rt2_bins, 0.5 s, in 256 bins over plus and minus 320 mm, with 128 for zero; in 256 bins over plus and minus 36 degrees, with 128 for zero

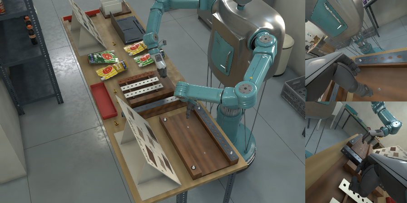R 448 -99 948, 0 3 -100, 0 100 3, 5, tips 18 33 107, 18 62 108, 6 44 74. L 418 211 949, 7 5 -100, 75 65 8, 49, tips 23 3 125, 21 -61 125, 4 -61 126. Base. Camera 997 1253 2178, -24 -67 -70, -93 37 -3

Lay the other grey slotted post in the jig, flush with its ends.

0 128 128 128 128 128 128 242 128 128 128 128 128 128 128 128 128 160 85 127 132 128 240 125 128 128 128 128 128 128 128 128 128 128 128 128
